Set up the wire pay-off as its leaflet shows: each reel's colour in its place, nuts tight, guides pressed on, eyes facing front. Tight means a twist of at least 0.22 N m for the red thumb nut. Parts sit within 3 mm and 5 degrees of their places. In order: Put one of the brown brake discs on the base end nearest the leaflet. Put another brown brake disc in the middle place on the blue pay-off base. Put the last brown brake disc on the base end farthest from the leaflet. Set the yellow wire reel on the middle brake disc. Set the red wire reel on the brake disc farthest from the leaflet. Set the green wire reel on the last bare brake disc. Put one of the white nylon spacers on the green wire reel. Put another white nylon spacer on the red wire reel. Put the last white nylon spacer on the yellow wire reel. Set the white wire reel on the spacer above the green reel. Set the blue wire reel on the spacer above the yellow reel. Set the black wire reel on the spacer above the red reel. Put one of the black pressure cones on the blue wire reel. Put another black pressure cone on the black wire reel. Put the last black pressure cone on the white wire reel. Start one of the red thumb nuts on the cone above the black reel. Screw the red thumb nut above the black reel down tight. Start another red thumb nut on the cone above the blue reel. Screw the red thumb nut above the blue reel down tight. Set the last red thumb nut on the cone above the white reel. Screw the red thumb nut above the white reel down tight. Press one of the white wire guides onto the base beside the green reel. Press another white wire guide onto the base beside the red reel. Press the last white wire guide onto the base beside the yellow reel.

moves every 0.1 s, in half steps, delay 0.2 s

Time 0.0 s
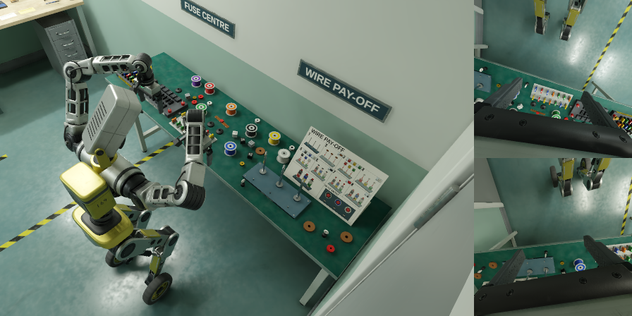C550 R470746455500600500422500563110e469710385 L414731513500600500422500562110e344693520

hold
R500496500 L500496500
R500482500e500482500 L500482500e500482500
R500466500e500464500 L500466500e500464500
R500454500e500454500 L500454500e500454500
R500448500e498452502 L500446500e502456498
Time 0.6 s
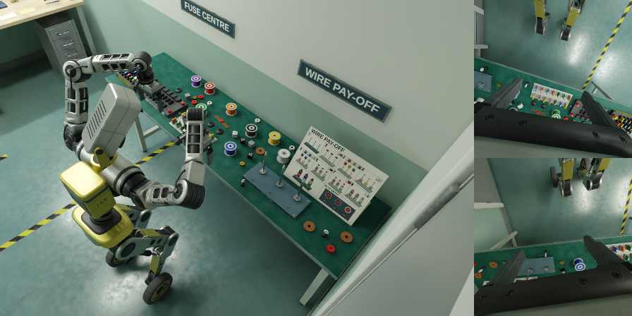C550 R470742455500600500422500563110e469706385 L414727513500600500422500562110e344689520

R500448500e498454502 L500448500e502456498
R500456500e500458500 L500456500e500458500
R500458500e500458500 L500460500e500458500
R500460500e500458500 L500460500e500458500
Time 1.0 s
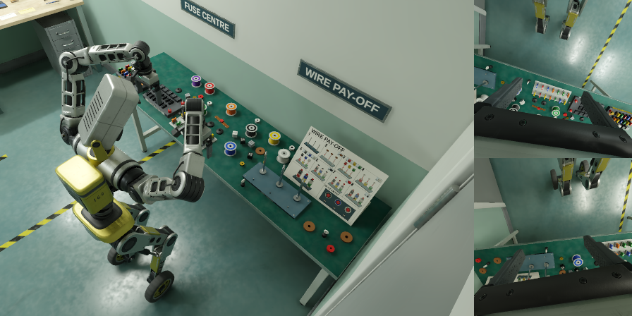C550 R470732455500600500422500563110e469696386 L414716513500600500422500563110e344680519

R500464500e502460498 L500464500e498458502
R500476500e504468498 L500476500e498464504
L500490500
hold
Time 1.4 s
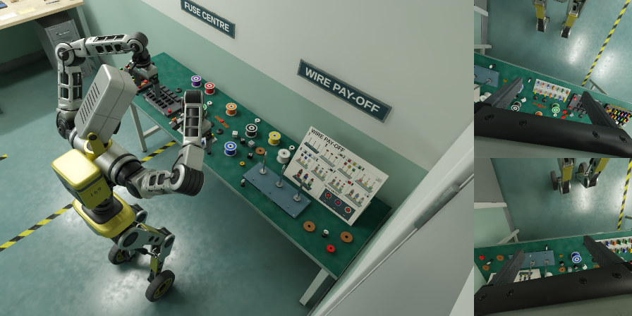C550 R470724455501600500422500563110e469688385 L414709513500600500422500563110e344671520

hold
hold
hold
hold
B502500496
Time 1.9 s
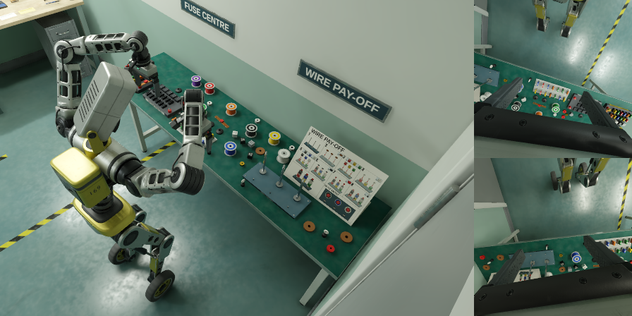C550 R470724455500600500422500563110e470688385 L414708513500600500422500562110e344671520

B504500489
B506500482
B509500476
B512500470
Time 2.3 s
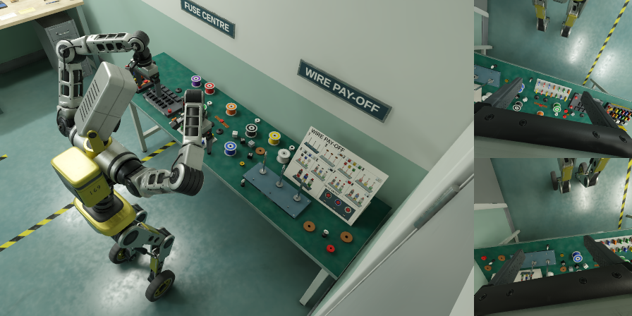C550 R471724453500600500424500565110e469688384 L417708513500600500424500565110e347671522

R500500500 L502500500 B514499463
B516499457
L502500498 B518499451
B520499446
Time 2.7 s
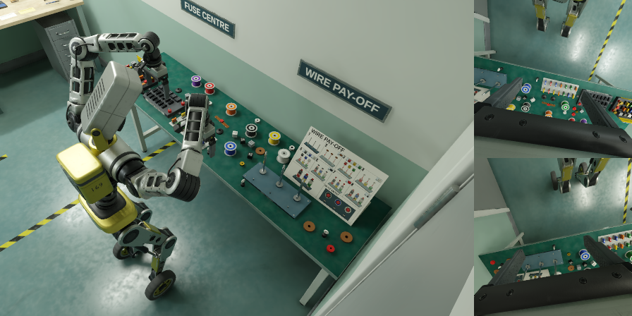C550 R475724447500600500432500573110e466688377 L428708512500600500431500572110e360671528

B522499441
R502500498 B524499437
B525499432
B527498428
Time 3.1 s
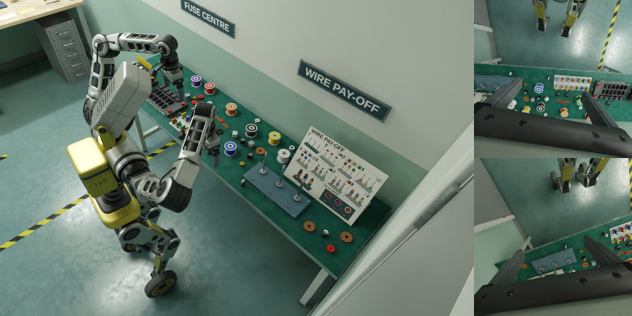C550 R481724435500600500445500584110e460688368 L446708507500600500445500583110e382671535

B528498425
B529498422
B530498419
B531497417
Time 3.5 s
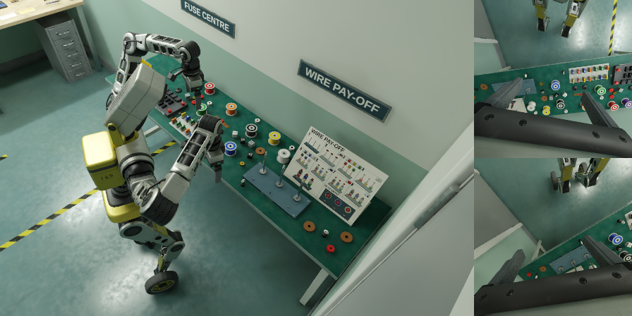C550 R486724418500600500465500594110e450688358 L468708497500600500465500594110e411671538

B531497416
R500500498 B532497415
L500500498 B532498414
B532498414
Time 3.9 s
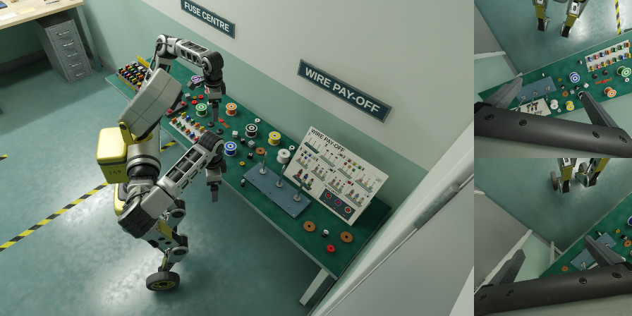C550 R487724399500600500490500599110e437688350 L489708480500600500489500599110e444671534

B531498415
B531497416
B530497418
B530498420
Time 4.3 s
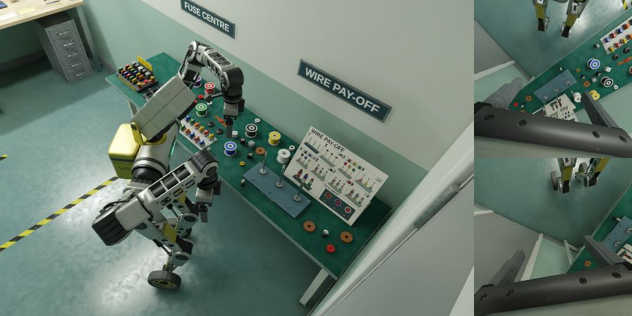C550 R482724380500600500515500599110e422688345 L505708457500600500515500599110e475671521

B529498423
B527498427
B526498430
B525499434
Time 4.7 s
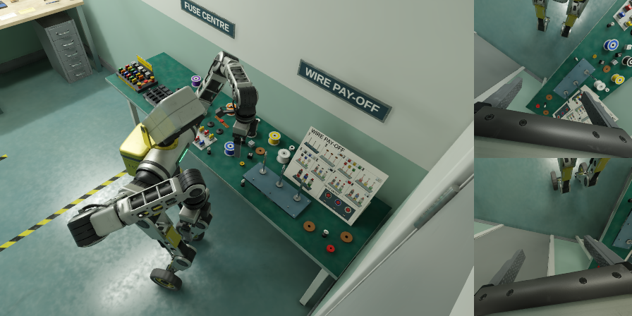C550 R474724365500600500538500593110e407688344 L514708434500600500537500593110e500671503

L500500502 B523499438
R502500502 B521499444
B519499449
B517499454
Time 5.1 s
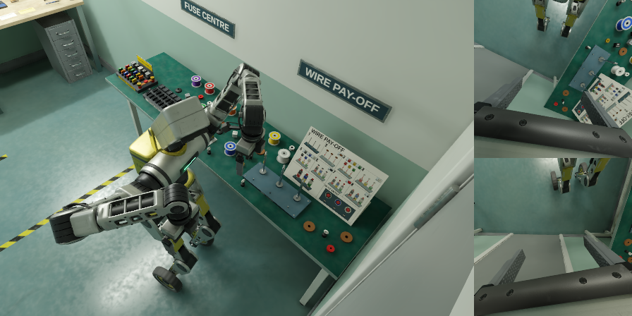C550 R464724353500600500556500583110e396688346 L518708413500600500556500583110e517671485

B515499460
B512500466
B510500473
B508500479
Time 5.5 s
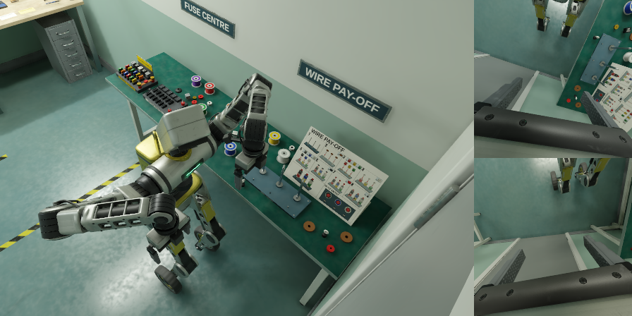C550 R458724347500600500564500577110e389688349 L518708401500600500564500577110e526671471

L500500502 B505500486
R502500500 B503500492
B505500498
B517500500
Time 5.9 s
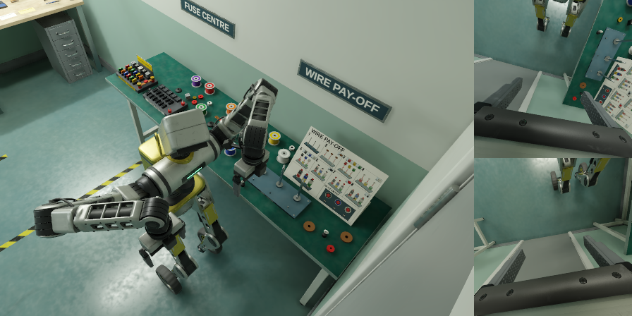C550 R456724345500600500568500573110e386688350 L517709397500600500568500574110e529671466

B532500501
B541500500
B540500500
B529500500
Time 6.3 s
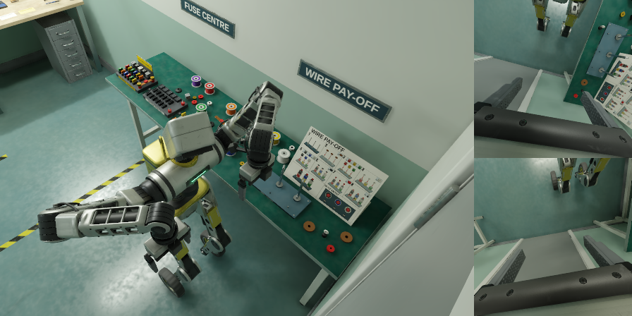C550 R464724338500600500568500573110e395688342 L526709389500600500567500574110e537671459

B513500500
hold
hold
hold
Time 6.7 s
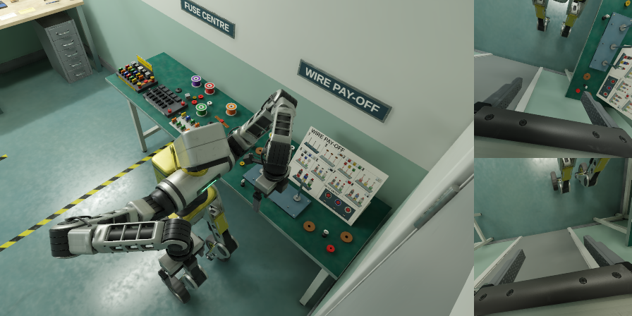C550 R470724332500600500568500573110e400688337 L531708384500600500567500574110e543671453

hold
hold
hold
L514516505502482502460
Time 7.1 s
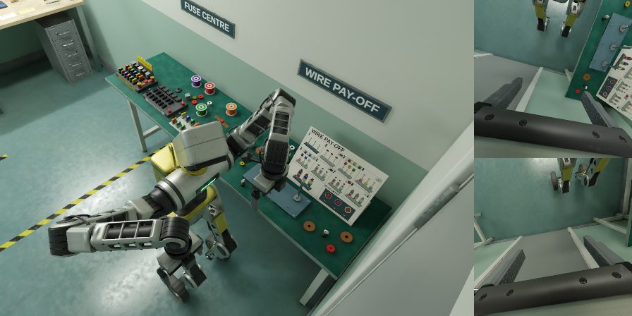C550 R470724333500600500568500573110e400688337 L531708384500600500567500574110e542671453

L530532508504462504500
L543546511504446506500
L549554513503436508500e535518518
L551556513503430510500e541524521
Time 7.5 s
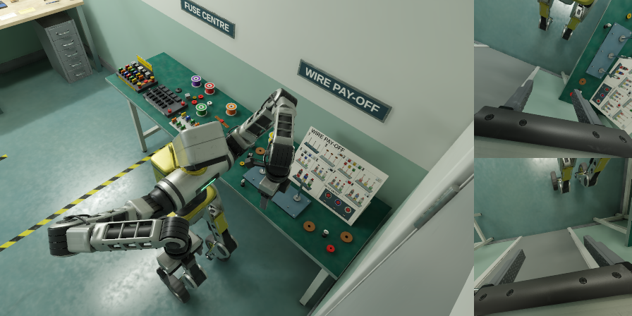C550 R470724333500600500568500573110e400688337 L537714386497600502548500588070e545672455

L553552511503428512500e545530521
L553546511501430512500e549534525
L553542511499430510500e544534529
L554538509497430510500e540532533
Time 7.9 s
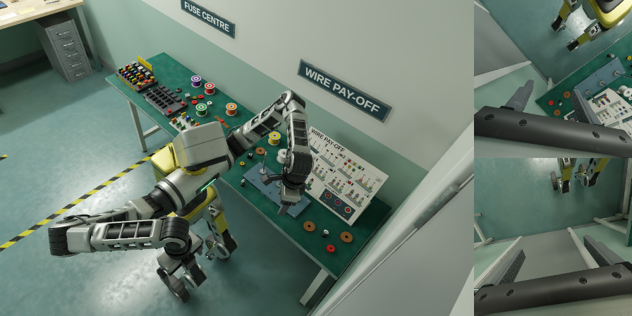C550 R470724332500600500568500573110e400688337 L548726388488599500497500600070e555678460

L554534509495428510500e534532536
L554530509495428510500e532532538
L556526509496430508500e528532538
L558520508494430508500e524532540
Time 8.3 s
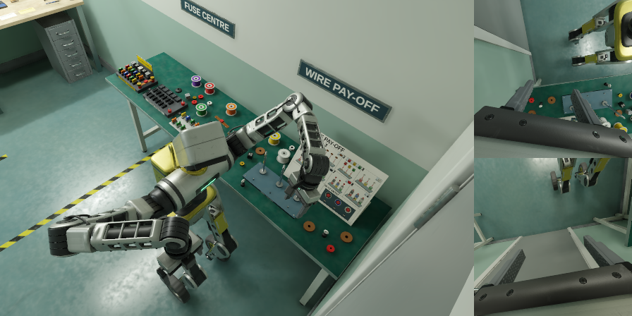C550 R470724333500600500568500573110e400688337 L560733390483598489447500585070e563685468

L558516508492428505500e517530541
L558514508490428505500e515528541
L558516508490430503500e514526539
L560516508490430503500e512528535
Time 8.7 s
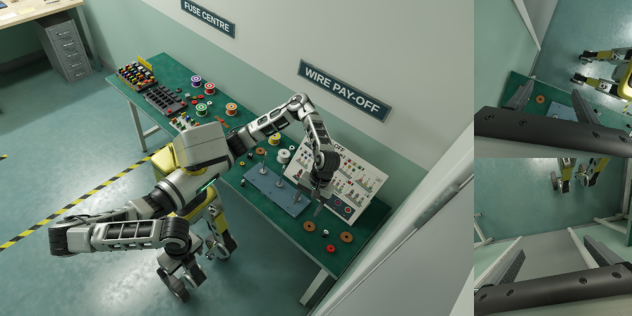C550 R470724333500600500568500573110e400688337 L574738392489596474408500540070e567692476

L562516510490430501500e510526533
L562514510490428499500e508524531
L563514512488428499500e504520524
L563514512488430497500e505520520
